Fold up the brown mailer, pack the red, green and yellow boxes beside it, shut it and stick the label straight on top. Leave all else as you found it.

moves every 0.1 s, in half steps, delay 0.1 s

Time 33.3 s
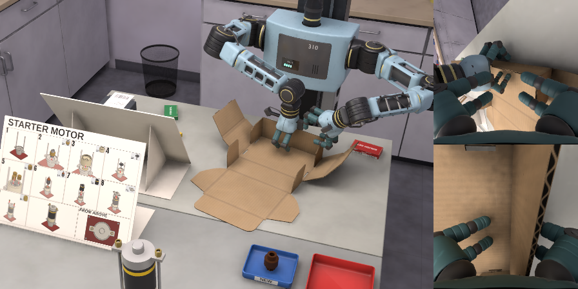C534 R568782660502600504553495584040t519472612i519529613m481528613r481473612e509707704 L585758648452570552560570462040t519528612i519472612m481472612r481528613e678723657

hold
hold
Rt500498502r500498502 Lr500503501
Rr500497503
Rt500497503 L500500500498500499500
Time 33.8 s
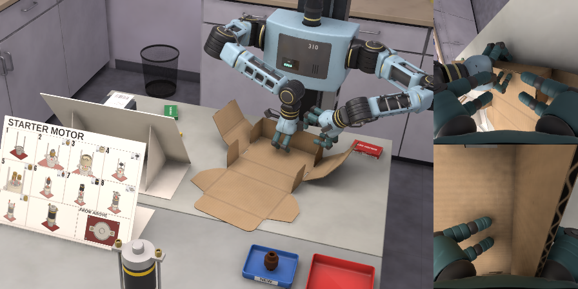C534 R568783660502600503553497585039t519473611i519529613m481528613r481473611e509707704 L585758648452570552560570462040t519528612i519472612m481472612r481528613e678723657

Rr500496503 L504484491491496492500
Rr500496504 L506470475482494484500
Rt500496504 L487468446475488484500r500502500e477470488
Rr500496504 L465480418472486492500r500500499e453470477
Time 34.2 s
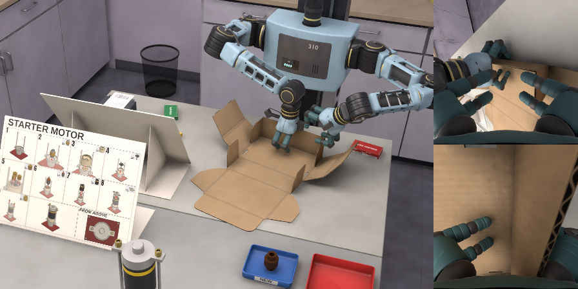C534 R568783660501600502553497585040t519473612i519529613m481528613r481473612e509707704 L585755645455577546565563458040t519528612i519472612m481472612r481529614e676721656

Rr500496504 L443492397472484499500r500499499
L433498386472482503500
L430498384473482504500
Rt500496503r500496504 L430500384472482506500
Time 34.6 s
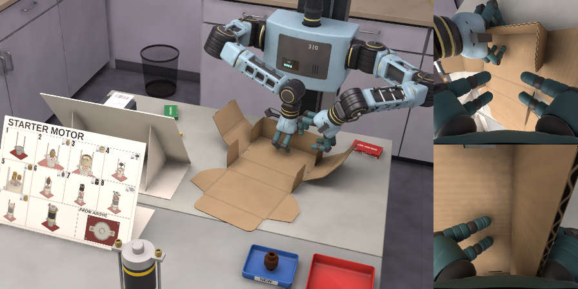C534 R568782660501600502553498585040t519472612i519529613m481528613r481472612e509707704 L576754628452582531569557456040t519528612i519472612m481472612r481528613e666718652

L429500385473482509500e426492479
L425502388475480510500
Rr500495504 L418500391478480516500
Rt500496503 L414504397482478524500
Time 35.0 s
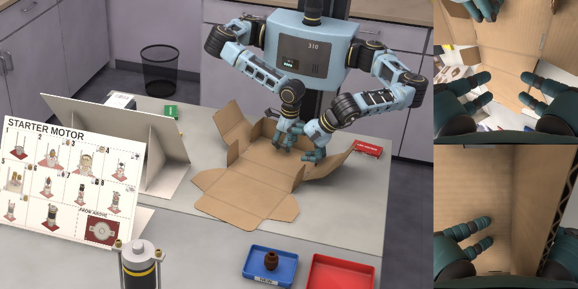C534 R568782660501600502553498585041t519472612i519529613m481528613r481472612e509706704 L567754612447583517570555455040t519528612i519472612m481472612r481528613e657718649

L414514404487480532500
L422534414492480535500
L446568439498486532500
Ri500499499 L473596468504490527500e483566504
